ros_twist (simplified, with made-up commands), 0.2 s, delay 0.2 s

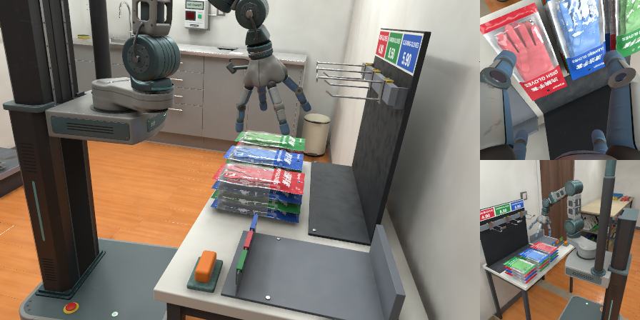R 532 -103 257, 27 15 -95, 91 29 31, 160, tips 0 -94 157, 93 0 158, 0 93 157, -94 0 157. Base. Camera 525 -979 489, -8 92 -38, 99 11 7

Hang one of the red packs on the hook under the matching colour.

twist: {linear: {x: -0.063, y: -0.046, z: -0.174}, angular: {x: -0.29, y: 0.37, z: 0.51}}
gripper: {position: 0.160}
thumb: {thumb_x: 0.000, thumb_y: 0.000, thumb_z: 0.000}
index: {index_x: 0.000, index_y: 0.000, index_z: 0.000}
middle: {middle_x: 0.000, middle_y: 0.000, middle_z: 0.000}
ring: {ring_x: 0.000, ring_y: 0.000, ring_z: 0.000}
cmd_vel: {linear: {x: 0.000, y: 0.000}, angular: {z: 0.00}}
